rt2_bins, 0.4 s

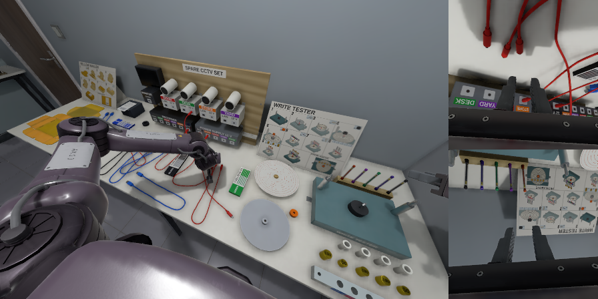R 554 -362 315, 76 20 -61, -26 97 0, 26. L 555 305 75, 60 31 -73, -46 89 0, 21. Base. Head 24 46. Camera 129 31 658, 63 28 -72, 41 -91 0

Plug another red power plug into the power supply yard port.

0 128 128 128 128 128 128 194 119 114 114 121 140 137 207 128 128 128 128 128
